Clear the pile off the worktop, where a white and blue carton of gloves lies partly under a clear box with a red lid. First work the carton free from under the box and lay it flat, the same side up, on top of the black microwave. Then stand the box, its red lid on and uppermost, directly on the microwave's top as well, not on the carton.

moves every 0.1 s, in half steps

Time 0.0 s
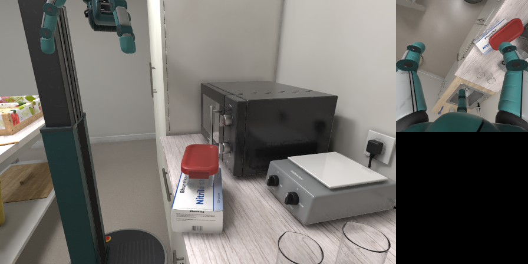C518 R463492355500600500598500522148t500416653i573542653m427542653e452447417

hold
Rt500498499i502501499m498501499
Rt500491495i508505495m492505495
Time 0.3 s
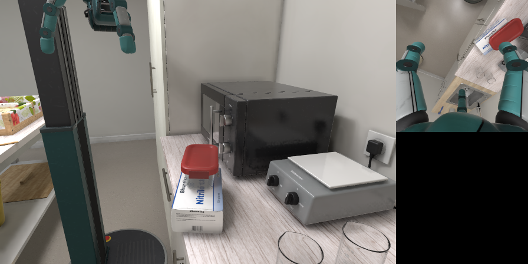C518 R463492355500600500598500522148t500415652i573542652m427542652e452447417

Rt500483489i515509490m485509490
Rt500479485i519511487m481511487
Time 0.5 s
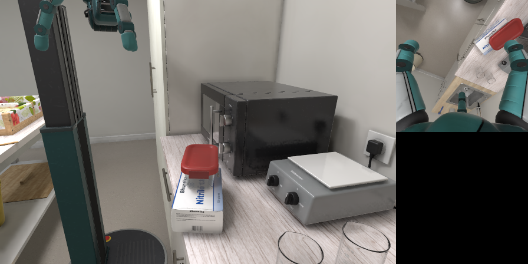C518 R463492355500600500598500522148t500404646i582547647m418547647e452447417

Rt500482487i516509488m484509488
Rt500491492
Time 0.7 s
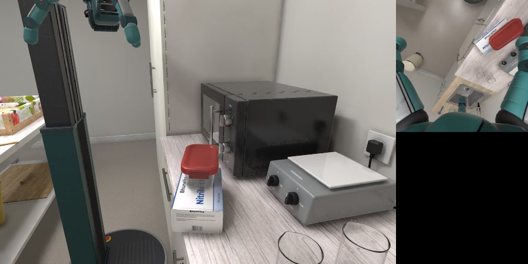C518 R463492355500600500598500522148t500392637i592553639m408553639e452447417

hold
hold
R502502500500498500500t500504503i499500500m501500500
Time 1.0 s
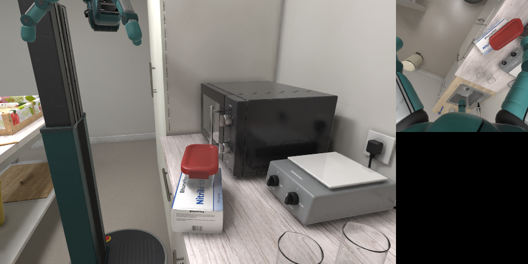C518 R463492355500600500598500522148t500391635i595555637m405555637e452447417

R511512494498486500500t500509508i494496504m506496504e509530496
R521526492498474502500t500513511i489494508m511494508
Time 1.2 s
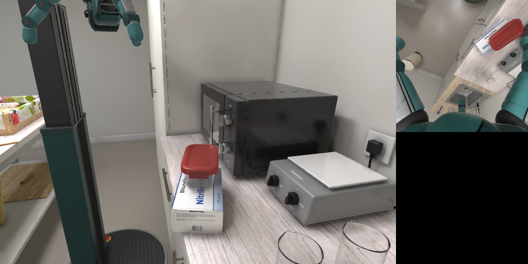C518 R464492354500600500597500526148t500395638i593554638m407554638e453449417

R533540500498462502500t500511508i489494508m511494508
R540548509496456503500t500511507i491495507m509495507
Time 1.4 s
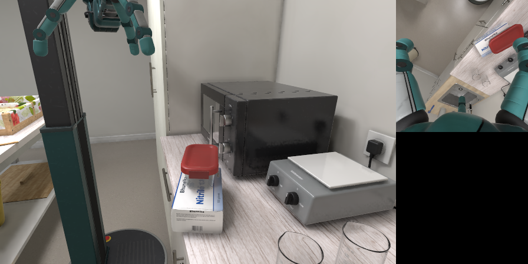C518 R467496354499600499592501538148t500403645i586550643m414550643e455458417

R545556524496454503500t500510506i491495506m509495506
R551560546498452502500t500508505i489494507m511494507
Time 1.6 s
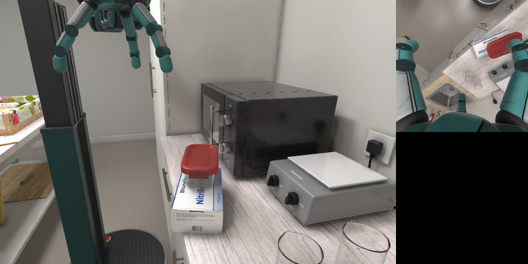C518 R472502356498600498585503553148t500409648i581547647m418547647e458472419

R554564561500450500500t500507504i489494506m511494506
R555566569502450500500t500507502i490494504m510494504
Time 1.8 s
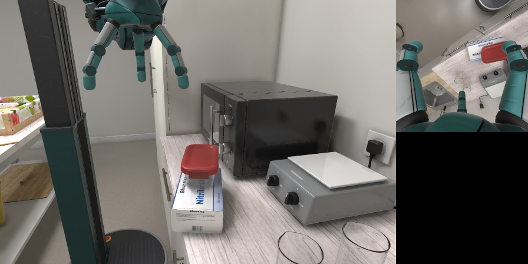C518 R478509362498600497574503567148t500414651i575543651m425543651e460484424

R555566567502452500500t500507501i492495501m508495501
R556566563504452499500t500506500i495497500m505497500
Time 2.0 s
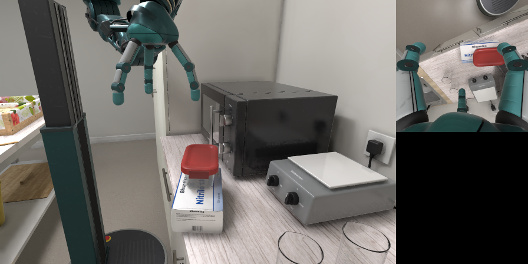C518 R483516369499600498561503579144t500419652i569540653m431540653e462495429

R560570558504452499500t500505500
R561572556502452500500t500504503i489494503m511494503
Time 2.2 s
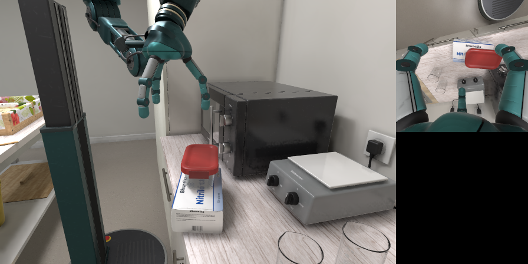C518 R490523375499600499546501589138t500422652i567539652m433539652e464502434

R558570550502454500500t500498500i499500500m501500500
R553564545502460498500t500503501i494497502m506497502
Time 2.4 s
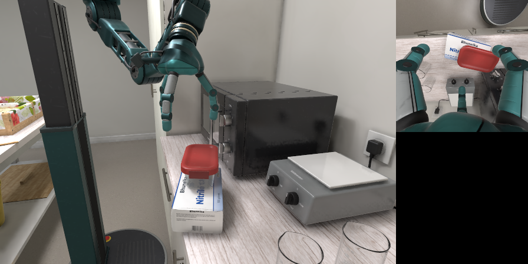C518 R496530380499600499530501595130t500423654i562536654m438536654e464508439

R548556538502466498500t500500499i505503499m495503499
R538546532502472500500t500501499i504502499m496502499
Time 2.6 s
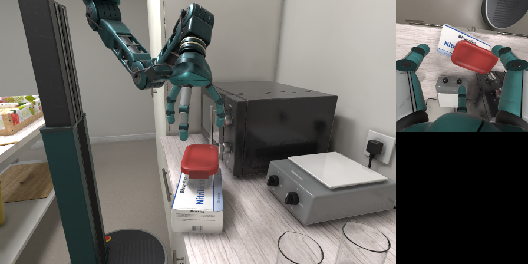C518 R501537385500600500517500598130t500424654i562536654m438536654e464512443

R526532520500480500500
R512516510
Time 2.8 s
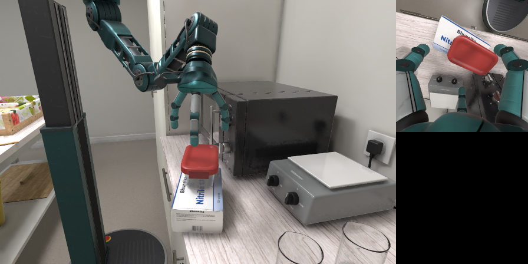C518 R504540387499600500509500600136t500423653i566538653m434538653e465514445

R502504502500498498500
hold
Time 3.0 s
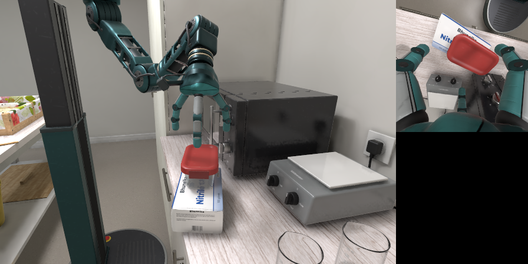C518 R505541387500600500508500600137t500423652i566538653m433538653e465514446

hold
hold
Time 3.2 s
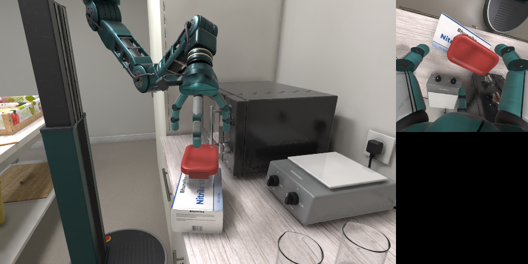C518 R505541387500600500508500600137t500423652i567538653m433538653e464514446

R501522506
R504546511
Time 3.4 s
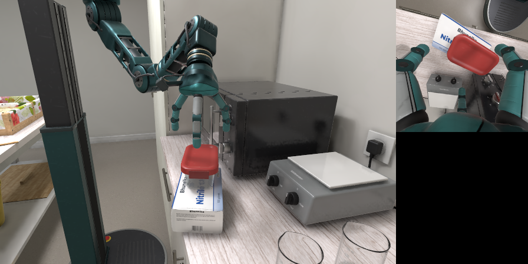C518 R505542387500600500508500600137t500423652i567538653m433538653e464515446

R505564513
R504570511500498500500
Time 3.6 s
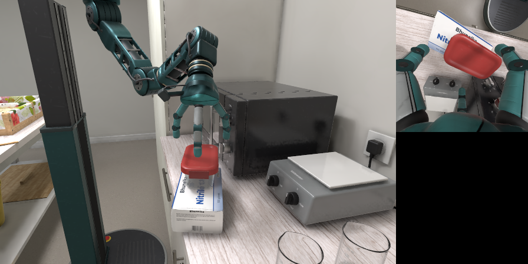C518 R505549389500600500509500600137t500423652i567538653m433538653e463518448

R504570509
R501562506
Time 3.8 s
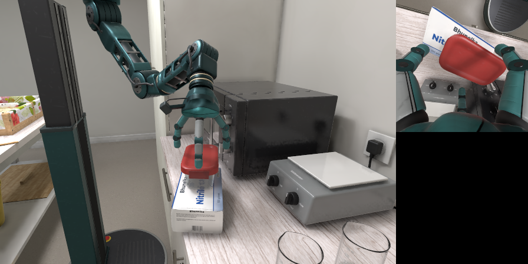C518 R505556390500600500508500600137t500423652i567538653m433538653e462520450

R500550502
R500538500
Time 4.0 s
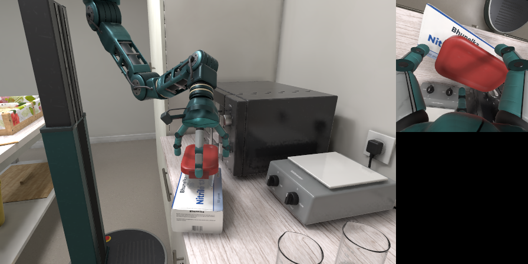C518 R505562390500600500508500600137t500423652i567538653m433538653e461522451

R500522500
hold
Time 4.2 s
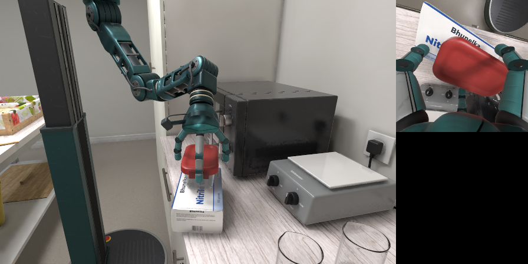C518 R506565390500600500508500600137t500423652i567538653m433538653e460522452

hold
hold
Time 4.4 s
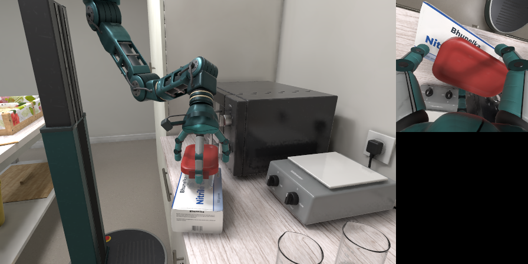C518 R505565390500600500508500600137t500423652i567538653m433538653e460523452

Rt500507500i496497500m505497500
Rt500513500i491495500m509495500
Rt500513500i490494500m510494500
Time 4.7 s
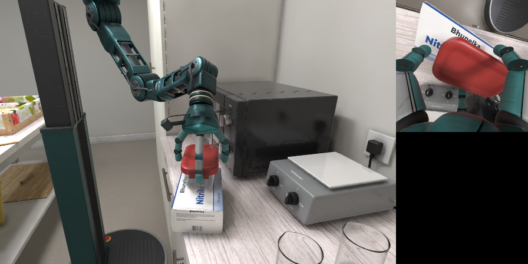C518 R505565390500600500508500600127t500429652i563536653m438536653e460523452

Ri490494500m510494500
Ri490494500m510494500
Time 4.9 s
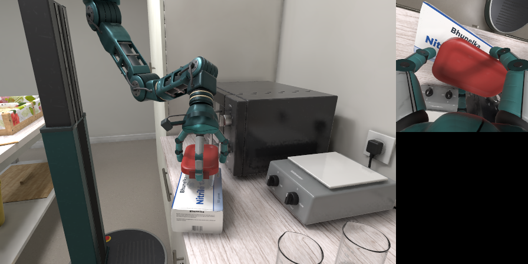C518 R505565390500600500508500600113t500437652i557533653m444533653e460523452

Rt500503500i490494500m510494500
Rt500504500i501501500m499501500
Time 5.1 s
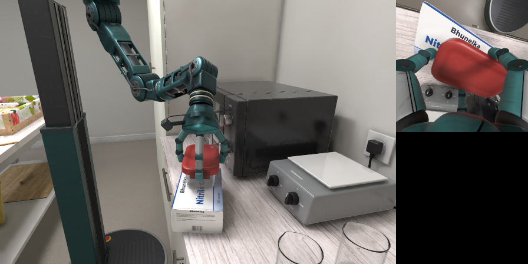C518 R505565390500600500508500600109t500438653i555532652m445532652e460523452

Rt500507500
Rt500498500i496498500m503498500
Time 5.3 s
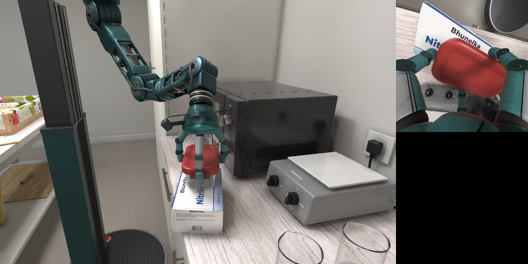C518 R505565390500600500508500600110t500440652i557533652m444532652e460523452

Rt500500501i489494500m511494500
Rt500504500i485491500m515491500
